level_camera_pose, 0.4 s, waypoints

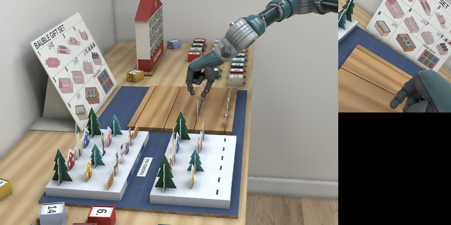R 75 556 1459, -11 99 3, -94 -11 32, 9, tips 15 30 124, 15 64 126, 7 44 74, -10 41 66, -22 39 59. Base. Camera 654, -1 39 92, 100 2 0
R519639615489599503406489532009t500500500i500500500m500500500r500500500l500500500 B500500500

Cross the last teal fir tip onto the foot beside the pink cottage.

R519641615489599503406489532004t500505500i500494500m500500499r500500499l501500499
